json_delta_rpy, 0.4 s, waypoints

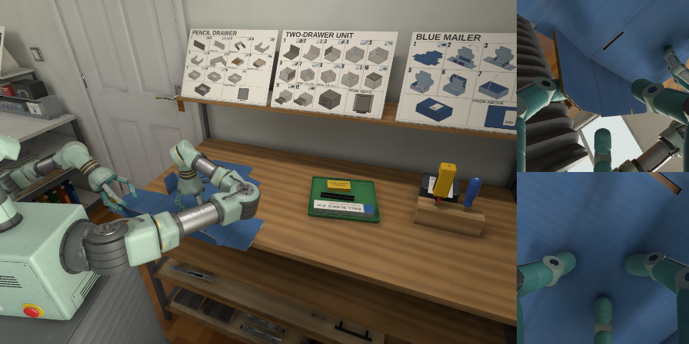R 449 -265 16, 1 0 -100, -96 28 -1, 51, tips 0 -37 146, 27 16 145, -28 16 145. L 388 -34 84, -20 -68 -71, 90 -42 15, 60, tips 0 38 146, 33 -20 147, -32 -19 146. Base. Camera -418 -634 738, 84 12 -53, 11 -99 -4

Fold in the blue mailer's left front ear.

{"right": {"position": {"x": -2.8, "y": 0.5, "z": -9.7}, "rotation": {"roll": 0.1, "pitch": 1.2, "yaw": 0.2}, "grip": 0.41, "thumb": {"thumb_x": 0.0, "thumb_y": -0.1, "thumb_z": 0.6}, "index": {"index_x": 4.3, "index_y": 2.4, "index_z": 1.6}, "middle": {"middle_x": -4.3, "middle_y": 2.9, "middle_z": 1.7}}, "left": {"position": {"x": 37.8, "y": -55.2, "z": 18.1}, "rotation": {"roll": 0.0, "pitch": -0.1, "yaw": 0.0}, "thumb": {"thumb_x": 0.0, "thumb_y": 0.7, "thumb_z": 0.5}, "index": {"index_x": 0.2, "index_y": 0.8, "index_z": -0.1}, "middle": {"middle_x": -0.2, "middle_y": -0.2, "middle_z": 0.1}}}
